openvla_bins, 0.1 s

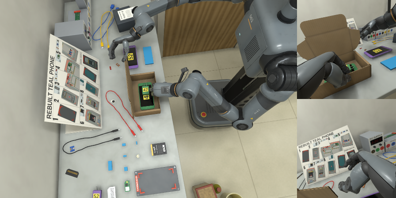R -160 -214 947, -23 94 24, -95 -27 14, 48, tips 17 15 123, 26 79 125, 6 79 125, -16 80 121. L 41 -64 959, -18 -7 98, 98 -8 17, 0, tips 17 -38 123, 24 -51 125, 6 -51 123, -13 -50 121. Base. Camera 1792, -4 -34 -94

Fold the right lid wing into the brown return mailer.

133 133 126 128 128 128 127 128 128 128 128 128 128 128 128 128 128 128 128 128 128 128 128 128 128 0 128 128 128 128 128 128 128 128 128 128 128 128 128 128 128
